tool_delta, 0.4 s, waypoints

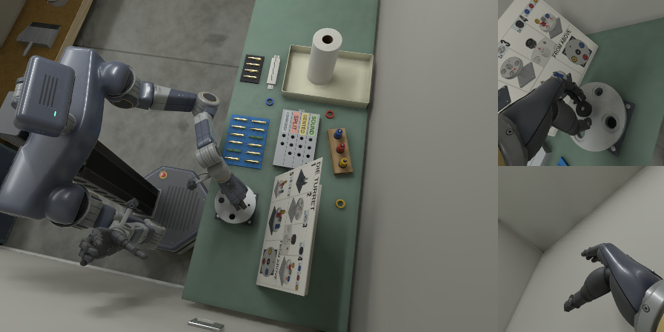R -324 714 64, 76 -50 -41, -52 -85 9, 96, tips 15 -12 123, 21 106 124, 4 106 125, -13 107 122, -28 104 102. L -127 1172 285, -1 100 0, -65 0 76, 39, tips 15 -20 124, 24 -73 125, 6 -74 126, -10 -41 62, -22 -40 56. Base. Camera 1271, -6 94 34, 100 6 0

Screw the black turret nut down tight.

R499500500t500500500r500500500 L501499500500499413491t500495500i500504500m500506499r500501504l500500503 B500500500
